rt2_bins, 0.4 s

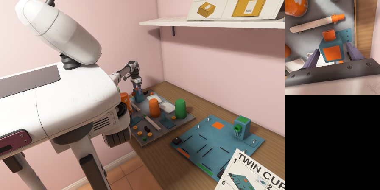R 610 571 907, -1 0 -100, 0 100 0, 83. Base. Camera 141 -529 1508, 37 80 -48, 86 -48 -15

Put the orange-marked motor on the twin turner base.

0 129 128 126 128 128 128 156 128 128 128
